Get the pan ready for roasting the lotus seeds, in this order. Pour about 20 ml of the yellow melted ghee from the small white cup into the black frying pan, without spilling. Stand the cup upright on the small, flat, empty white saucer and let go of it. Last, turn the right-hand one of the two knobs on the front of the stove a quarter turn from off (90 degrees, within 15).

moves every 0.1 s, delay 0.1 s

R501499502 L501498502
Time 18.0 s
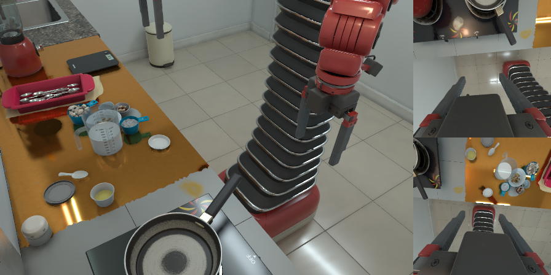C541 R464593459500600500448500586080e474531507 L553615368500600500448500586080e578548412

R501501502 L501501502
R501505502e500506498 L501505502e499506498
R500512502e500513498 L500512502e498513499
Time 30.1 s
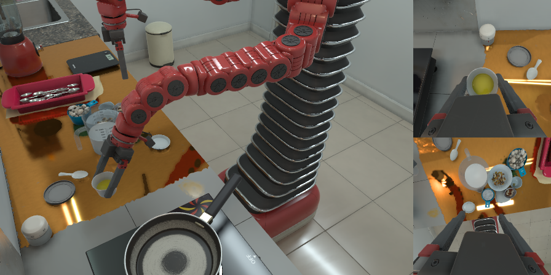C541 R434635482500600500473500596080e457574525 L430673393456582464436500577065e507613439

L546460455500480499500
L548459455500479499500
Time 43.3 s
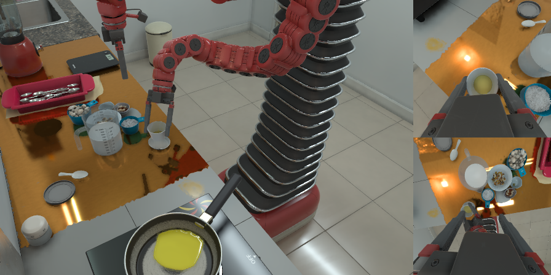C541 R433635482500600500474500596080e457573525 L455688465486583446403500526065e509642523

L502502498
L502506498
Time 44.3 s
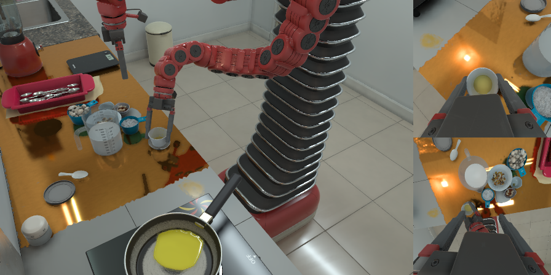C541 R433635482500600500474500596080e457573525 L456694465485583446403500526065e511646521

hold
L501500500500500500515
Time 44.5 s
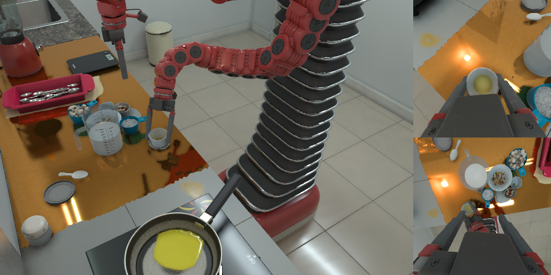C541 R433635482500600500474500596080e457573525 L456695464486583446403500526065e511646521

hold
hold
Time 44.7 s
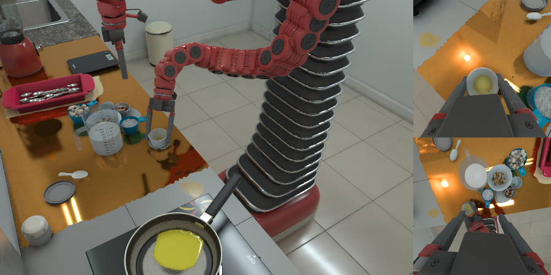C541 R433635482500600500474500596080e457573525 L456695465486583446404500526065e511647521

hold
hold
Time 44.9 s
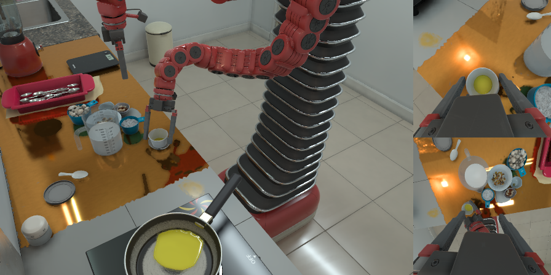C541 R433635482500600500474500596080e457573525 L456695464486583446403500526080e511647521

hold
hold
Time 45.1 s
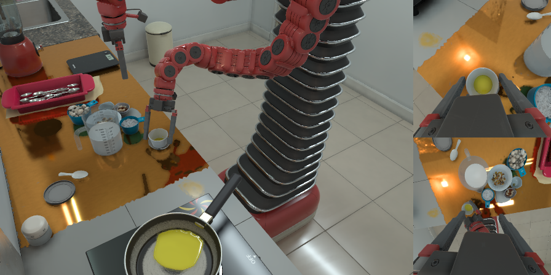C541 R433635482500600500474500596080e457573525 L456695464486583446403500526080e511647521

hold
L501494502
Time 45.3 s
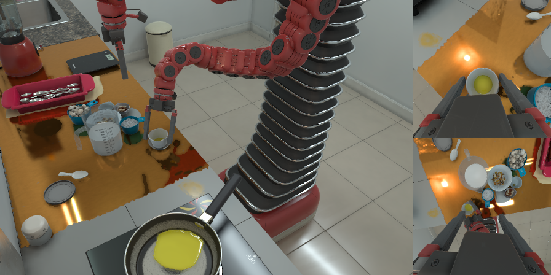C541 R433635482500600500474501596080e457573525 L456695464486583446403500526080e511647521

L502487505500500501500
L502475507
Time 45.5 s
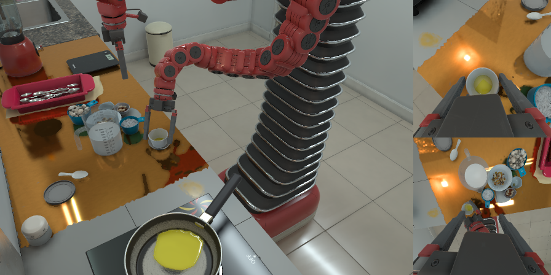C541 R433635482500600500474500596080e457573525 L456695465486583446403500526080e511646521

L504466506
L510463493498501501500
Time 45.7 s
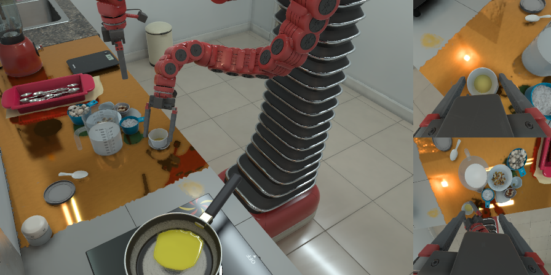C541 R433636482500600500474500596080e457573525 L456692466485583446404500526080e511645523

L518467476496503502500
L527480458494504502500
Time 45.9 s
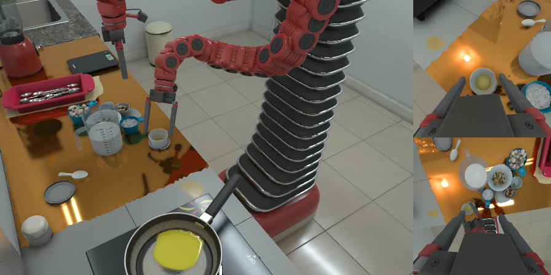C541 R433635482500600500474501596080e457573525 L457686466485583446404499527080e511642524

L532493446492505502497
L536504440491505502500
